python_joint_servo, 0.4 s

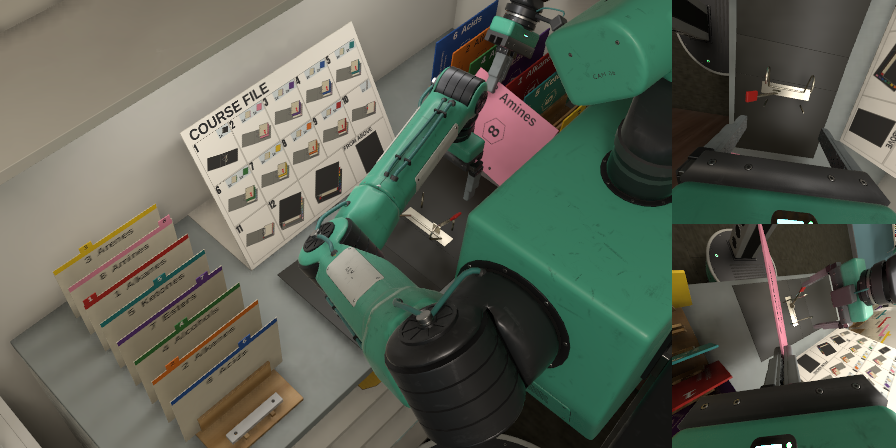R joints 80 76 -107 89 134 -70 0, 486 -439 1049, -15 66 -74, 15 75 64, 2. L joints 49 -18 -77 70 44 -98 -11, 440 -253 978, 0 1 -100, 100 -1 0, 106. Torso joints 835. Base. Camera -86 574 2086, 42 -43 -79, -72 -70 0
right.servo_j([1.405, 1.320, -1.865, 1.548, 2.332, -1.223, 0.007])
right.gripper.move(0.002)
left.servo_j([0.860, -0.310, -1.344, 1.223, 0.767, -1.704, -0.190])
left.gripper.move(0.106)
torso.move(0.835)
base.move(0.000, 0.000, 0.000)

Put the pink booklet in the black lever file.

right.servo_j([1.403, 1.319, -1.865, 1.547, 2.333, -1.223, 0.006])
right.gripper.move(0.000)
left.servo_j([0.870, -0.305, -1.406, 1.185, 0.802, -1.634, -0.179])
